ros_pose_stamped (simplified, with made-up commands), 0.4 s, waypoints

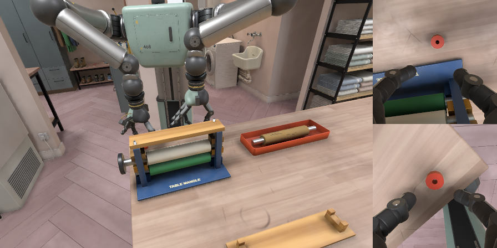R 399 -49 66, 0 0 -100, -37 -93 0, 45, tips 0 -32 145, 23 98 133, 0 31 147, -23 103 129. L 387 190 136, -1 0 -100, -12 99 0, 45, tips 0 32 144, 23 -99 132, 0 -31 147, -23 -100 131. Base. Camera 1071 243 544, -85 -12 -52, -11 99 -5
right_pose: {position: {x: 0.3988, y: -0.0491, z: 0.0657}, orientation: {x: 0.982, y: -0.190, z: -0.002, w: 0.001}}
right_gripper: {position: 0.0452}
right_thumb: {thumb_x: 0.0000, thumb_y: -0.0322, thumb_z: 0.1449}
right_index: {index_x: 0.0230, index_y: 0.0982, index_z: 0.1330}
right_middle: {middle_x: 0.0000, middle_y: 0.0306, middle_z: 0.1466}
right_ring: {ring_x: -0.0230, ring_y: 0.1027, ring_z: 0.1290}
left_pose: {position: {x: 0.3867, y: 0.1898, z: 0.1361}, orientation: {x: 0.061, y: -0.998, z: -0.001, w: 0.005}}
left_gripper: {position: 0.0448}
left_thumb: {thumb_x: 0.0000, thumb_y: 0.0320, thumb_z: 0.1445}
left_index: {index_x: 0.0230, index_y: -0.0990, index_z: 0.1324}
left_middle: {middle_x: 0.0000, middle_y: -0.0305, middle_z: 0.1467}
left_ring: {ring_x: -0.0230, ring_y: -0.1005, ring_z: 0.1311}
base: {forward: 0.0000, left: 0.0000, turn_left: 0.000}

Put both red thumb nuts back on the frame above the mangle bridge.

right_pose: {position: {x: 0.3984, y: -0.0497, z: 0.0562}, orientation: {x: 0.982, y: -0.189, z: -0.001, w: 0.001}}
right_gripper: {position: 0.0457}
right_thumb: {thumb_x: 0.0000, thumb_y: -0.0328, thumb_z: 0.1452}
right_index: {index_x: 0.0230, index_y: 0.1039, index_z: 0.1273}
right_middle: {middle_x: 0.0000, middle_y: 0.0310, middle_z: 0.1467}
left_pose: {position: {x: 0.3787, y: 0.1929, z: 0.0581}, orientation: {x: 0.216, y: -0.976, z: -0.003, w: 0.006}}
left_gripper: {position: 0.0458}
left_thumb: {thumb_x: 0.0000, thumb_y: 0.0326, thumb_z: 0.1445}
left_index: {index_x: 0.0230, index_y: -0.1036, index_z: 0.1279}
left_middle: {middle_x: 0.0000, middle_y: -0.0312, middle_z: 0.1461}
left_ring: {ring_x: -0.0230, ring_y: -0.1026, ring_z: 0.1289}
base: {forward: -0.0001, left: -0.0001, turn_left: 0.000}
